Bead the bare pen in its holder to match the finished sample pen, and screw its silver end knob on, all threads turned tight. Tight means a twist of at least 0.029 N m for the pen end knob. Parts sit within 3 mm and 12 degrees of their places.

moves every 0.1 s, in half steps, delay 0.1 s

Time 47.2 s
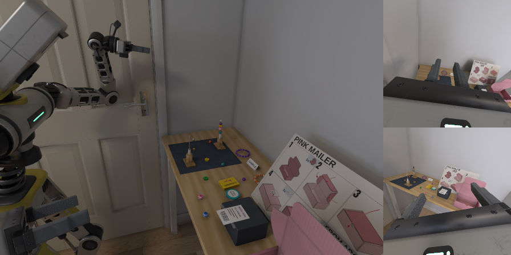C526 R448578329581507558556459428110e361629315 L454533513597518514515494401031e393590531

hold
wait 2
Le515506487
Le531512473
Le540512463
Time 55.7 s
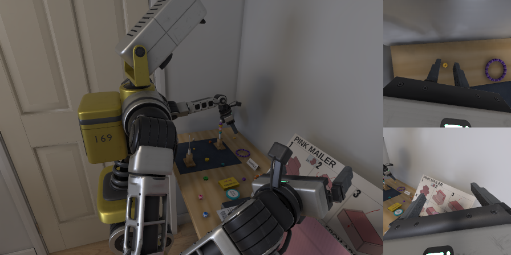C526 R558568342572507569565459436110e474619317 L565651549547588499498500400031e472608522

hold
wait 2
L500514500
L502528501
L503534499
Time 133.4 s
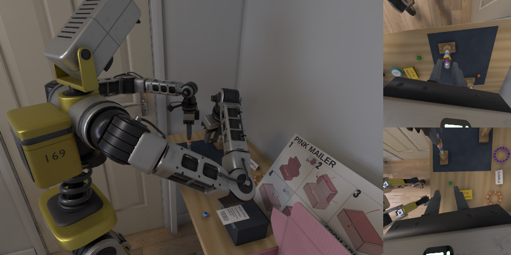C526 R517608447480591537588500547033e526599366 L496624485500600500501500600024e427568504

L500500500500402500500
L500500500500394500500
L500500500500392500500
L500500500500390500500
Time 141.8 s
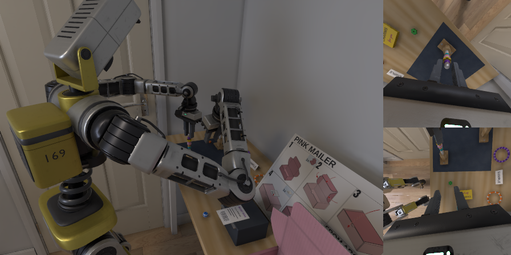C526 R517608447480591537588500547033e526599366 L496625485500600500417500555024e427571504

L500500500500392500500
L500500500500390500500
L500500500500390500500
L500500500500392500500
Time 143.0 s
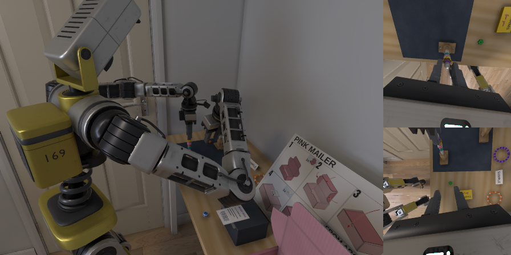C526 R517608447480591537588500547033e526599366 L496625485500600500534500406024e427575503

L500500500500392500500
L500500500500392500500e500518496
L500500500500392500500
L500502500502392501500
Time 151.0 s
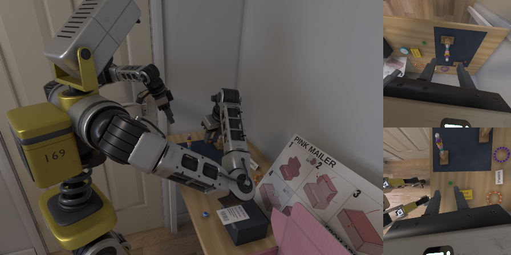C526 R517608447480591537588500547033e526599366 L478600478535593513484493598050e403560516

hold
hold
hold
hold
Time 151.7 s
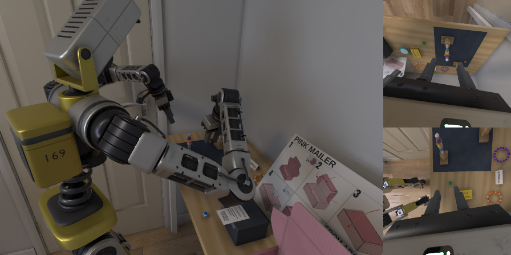C526 R517608447480591537588500547033e526599366 L478600478535593513484493598050e403560516

done
